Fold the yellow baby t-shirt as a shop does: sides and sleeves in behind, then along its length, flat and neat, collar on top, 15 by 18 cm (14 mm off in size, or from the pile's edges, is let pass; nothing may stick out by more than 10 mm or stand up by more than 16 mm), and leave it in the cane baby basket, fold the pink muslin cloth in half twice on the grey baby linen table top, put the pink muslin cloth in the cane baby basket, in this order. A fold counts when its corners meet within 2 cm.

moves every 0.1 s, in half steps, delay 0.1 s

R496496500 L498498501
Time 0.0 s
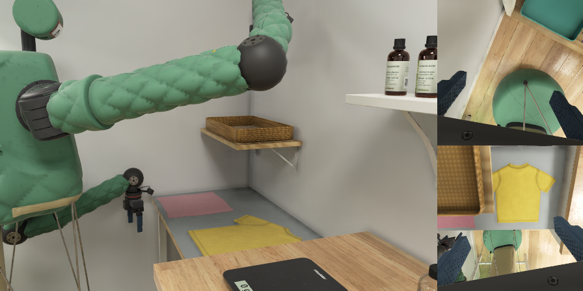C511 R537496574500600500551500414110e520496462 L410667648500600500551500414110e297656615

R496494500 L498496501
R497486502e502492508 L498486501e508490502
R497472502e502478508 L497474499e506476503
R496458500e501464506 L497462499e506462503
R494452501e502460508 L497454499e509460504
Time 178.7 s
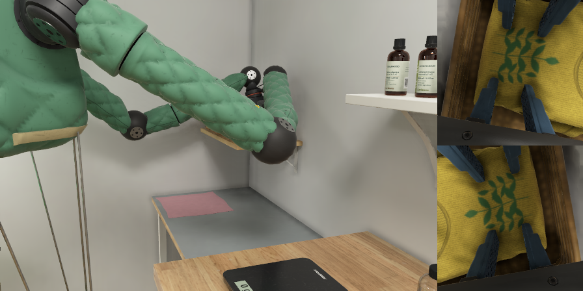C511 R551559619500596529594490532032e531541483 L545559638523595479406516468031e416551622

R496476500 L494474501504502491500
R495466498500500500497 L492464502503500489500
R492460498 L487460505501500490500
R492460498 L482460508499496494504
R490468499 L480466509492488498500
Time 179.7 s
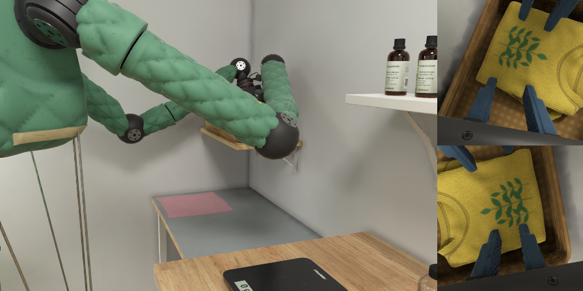C511 R548549619500596529594491532025e532538484 L539548641533591473416516449035e413554622

R481492499 L483492507481474506503
R482494496500500500496 L484490509480472505500
R483494498501500502500 L485492506480472505500e503498498
R483494498 L485494506480472505497e494494515
R481494499499500503500 L485494506481474506500e487490526
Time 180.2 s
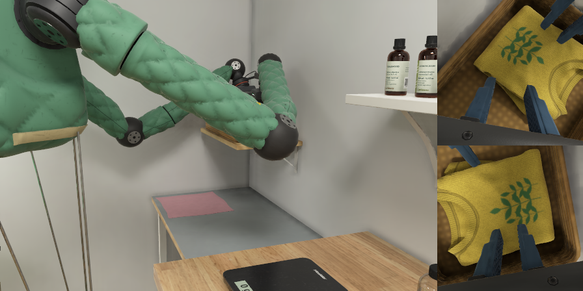C511 R544548618499596529595492531021e532539484 L536546643536587466431500428038e412557619

R480494497499500503496 L484494509479474507500e487490526
R480494497 L485492506478474506500e497494511
R480496497 L485494506478472506500e501500497
R480496497499500503500 L486494503479472507500e498500501
R478496498499500503495 L485494502479474507500e492496514
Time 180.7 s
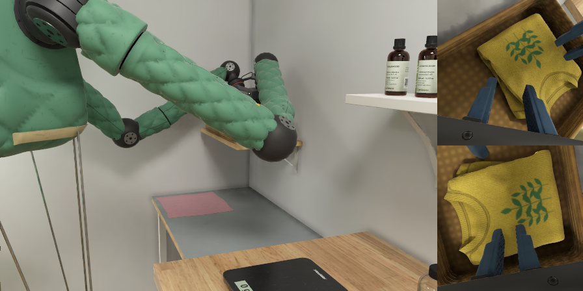C511 R540548618497596529595493531017e531540484 L533546645540582459451482415035e408558622

R477494499499500503500 L485494502477474508505e494498510
R477494499 L484496504478476510500e502500499
R474496499499500503500 L484496500476476511500e501498502
R474496499499500503497 L485496497477476513500e493492516
R475496500499500503505 L485498497477478513500e486488524
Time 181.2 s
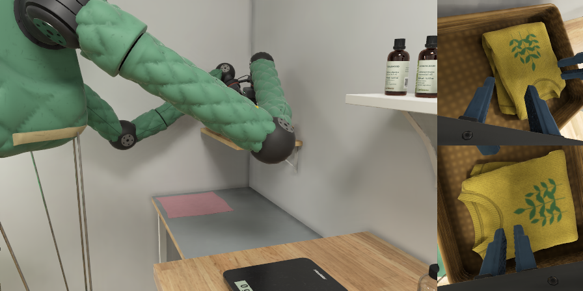C511 R535547617495596529595496531007e530541484 L530545645543577453473461412040e405560623

R477496499501500502508 L482500496476480514500e487488526
R478500501501500502500 L482502496474480515500e494494515
R478502501501500502500 L485504494474480515500e498496508
R478504501499500503500 L485504494474482515503e500496504
R479504503499500503497 L485506494474484515500e498494508
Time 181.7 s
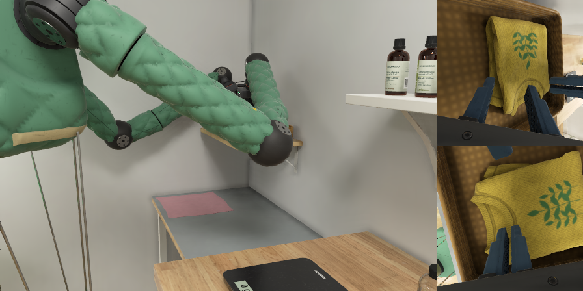C511 R530548618493595529595497531005e529543485 L527546644542572445496440420040e400561626

R479506503 L484508495475484516500e500496504
R479508503501500502500 L484508495475486516496e498494508
R480510505 L485510494473488517500e501494506
R480512505501500502500 L485512494474490515500e500492509
R482512505 L487514493476492514500e502492508
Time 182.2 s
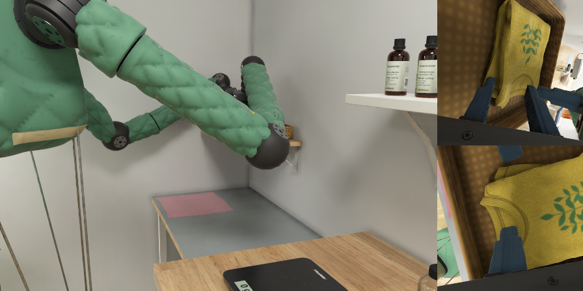C511 R525551619491595529595499531000e527545485 L524549643540564434515425436040e396562627

R486510503 L488512495480494514500e499488514
R489508504 L489510497485498511500e501486518
R490504503 L491504500490498506500e502484520
L495500498e507486512
L496498497498500501500
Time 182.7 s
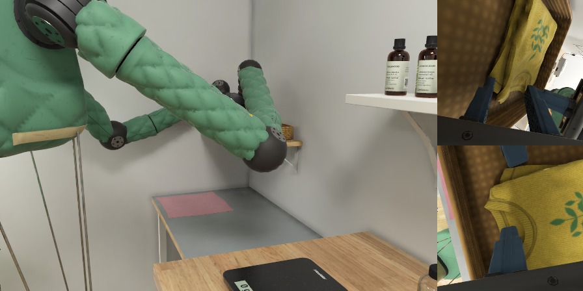C511 R523554620491595529595500531000e526547486 L522553642537557427525418448040e393562630

hold
hold
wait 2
R499498498
hold
hold
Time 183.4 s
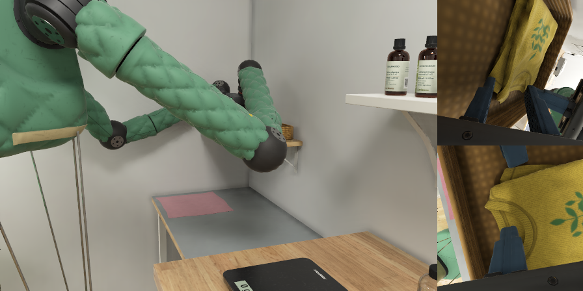C511 R523554619491595529595500531000e526547486 L522553642537557427525418448040e393562630

L497496499
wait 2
R498500501
R498504501 L500498496
R497508499 L501500493
R497508499 L500502491
R497510499 L498500492
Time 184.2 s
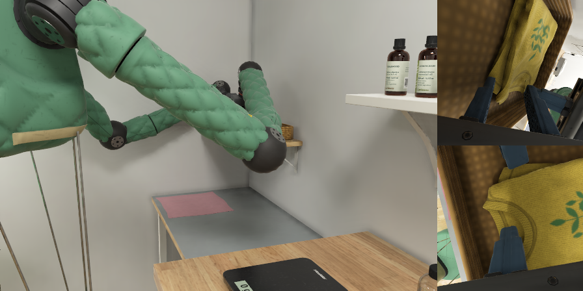C511 R523555620491595529595500531000e526548485 L522553641537557427525418448040e393562630

R496508500 L501500493
R495510498 L501500493
R496508500 L499500494
R497510499 L499500494
R497508499 L501500493
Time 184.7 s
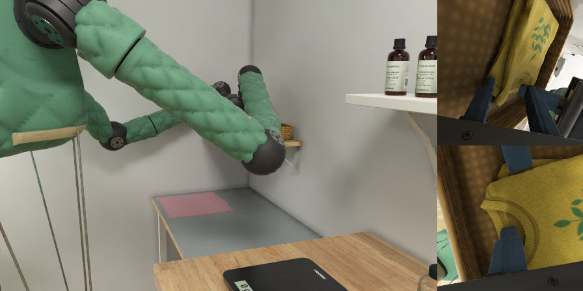C511 R523558620491595529595500531000e525549484 L523554640537557427525418448040e393563629

R497510499 L501502493
R498508501 L498502492
R498508501 L498502492
R496506500 L500502491
L501502490
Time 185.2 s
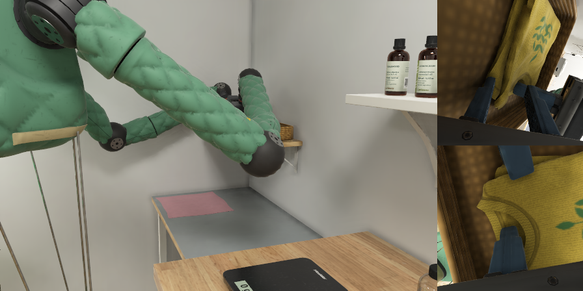C511 R523561620491595529595500531000e524550484 L524555638537557427525418448040e393563628

L501500490
L501498490
L500498488
L500498488
L500496488
